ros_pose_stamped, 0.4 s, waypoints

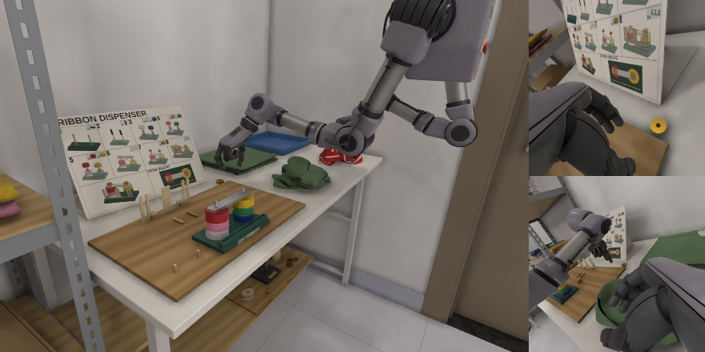R 271 -42 175, -30 82 -50, 94 34 0, 29, tips 15 25 125, 22 69 126, 5 69 125, -13 70 122, -33 70 109. L 546 273 93, 4 -7 -100, -55 -84 4, 43, tips 15 -18 125, 23 -76 125, 5 -76 125, -11 -40 66, -27 -38 59. Base. Camera -121 1050 437, 53 -77 -35, -82 -57 3
right_pose: {position: {x: 0.2708, y: -0.0421, z: 0.1746}, orientation: {x: -0.496, y: -0.709, z: -0.288, w: 0.410}}
right_gripper: {position: 0.0294}
right_thumb: {thumb_x: 0.0149, thumb_y: 0.0248, thumb_z: 0.1247}
right_index: {index_x: 0.0224, index_y: 0.0691, index_z: 0.1255}
right_middle: {middle_x: 0.0050, middle_y: 0.0692, middle_z: 0.1251}
right_ring: {ring_x: -0.0128, ring_y: 0.0700, ring_z: 0.1218}
right_little: {little_x: -0.0329, little_y: 0.0702, little_z: 0.1093}
left_pose: {position: {x: 0.5462, y: 0.2727, z: 0.0933}, orientation: {x: 0.958, y: -0.284, z: 0.030, w: 0.030}}
left_gripper: {position: 0.0428}
left_thumb: {thumb_x: 0.0151, thumb_y: -0.0182, thumb_z: 0.1246}
left_index: {index_x: 0.0231, index_y: -0.0760, index_z: 0.1251}
left_middle: {middle_x: 0.0050, middle_y: -0.0760, middle_z: 0.1252}
left_ring: {ring_x: -0.0113, ring_y: -0.0403, ring_z: 0.0659}
left_little: {little_x: -0.0271, little_y: -0.0378, little_z: 0.0591}
base: {forward: 0.0000, left: 0.0000, turn_left: 0.000}

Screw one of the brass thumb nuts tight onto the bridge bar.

right_pose: {position: {x: 0.2705, y: -0.0421, z: 0.1745}, orientation: {x: -0.496, y: -0.709, z: -0.288, w: 0.410}}
right_thumb: {thumb_x: 0.0148, thumb_y: 0.0247, thumb_z: 0.1251}
right_index: {index_x: 0.0222, index_y: 0.0693, index_z: 0.1255}
right_middle: {middle_x: 0.0050, middle_y: 0.0684, middle_z: 0.1248}
right_ring: {ring_x: -0.0132, ring_y: 0.0701, ring_z: 0.1218}
right_little: {little_x: -0.0331, little_y: 0.0707, little_z: 0.1092}
left_pose: {position: {x: 0.5854, y: 0.2680, z: 0.0794}, orientation: {x: 0.996, y: -0.089, z: 0.000, w: -0.001}}
left_gripper: {position: 0.0430}
left_thumb: {thumb_x: 0.0152, thumb_y: -0.0180, thumb_z: 0.1246}
left_index: {index_x: 0.0229, index_y: -0.0759, index_z: 0.1249}
left_middle: {middle_x: 0.0050, middle_y: -0.0763, middle_z: 0.1252}
left_ring: {ring_x: -0.0115, ring_y: -0.0402, ring_z: 0.0655}
left_little: {little_x: -0.0272, little_y: -0.0378, little_z: 0.0592}
